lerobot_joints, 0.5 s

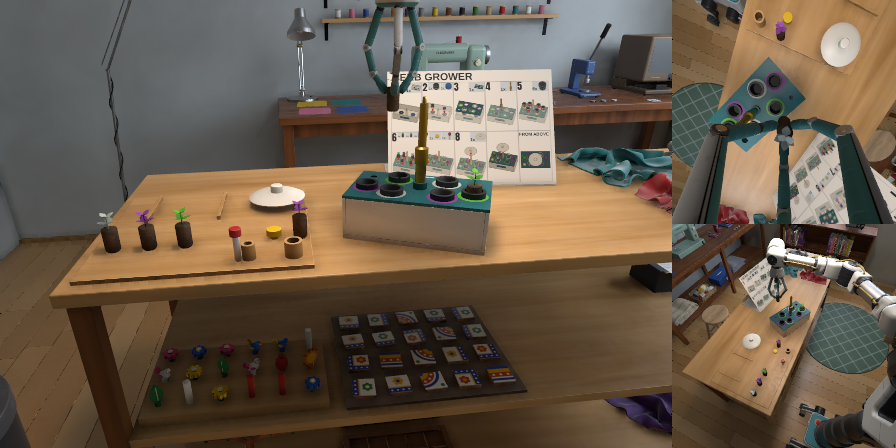R joints 76 56 -68 73 79 -97 22, 625 -515 272, 0 1 -100, 99 -13 0, 22, tips 0 -17 199, 15 9 199, -16 9 199. Torso joints 507. Base. Camera -301 -303 408, 91 -9 -41, -11 -99 -2
{"j1.pos": 75.7, "j2.pos": 56.4, "j3.pos": -67.8, "j4.pos": 73.3, "j5.pos": 79.5, "j6.pos": -97.1, "j7.pos": 22.5, "grip.pos": 13, "thumb_x.pos": 0.0, "thumb_y.pos": -16.6, "thumb_z.pos": 198.9, "index_x.pos": 15.3, "index_y.pos": 8.7, "index_z.pos": 199.1, "middle_x.pos": -16.1, "middle_y.pos": 9.2, "middle_z.pos": 199.1, "t1.pos": 506.6, "forward.pos": 0.0, "left.pos": 0.0, "turn_left.pos": 0.0}

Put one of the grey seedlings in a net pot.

{"j1.pos": 73.1, "j2.pos": 65.8, "j3.pos": -66.8, "j4.pos": 73.8, "j5.pos": 80.6, "j6.pos": -95.4, "j7.pos": 13.8, "grip.pos": 4, "thumb_x.pos": 0.0, "thumb_y.pos": -12.2, "thumb_z.pos": 198.0, "index_x.pos": 9.5, "index_y.pos": 5.0, "index_z.pos": 197.3, "middle_x.pos": -11.3, "middle_y.pos": 6.6, "middle_z.pos": 197.1, "t1.pos": 507.0, "forward.pos": 0.1, "left.pos": -0.1, "turn_left.pos": 0.0}
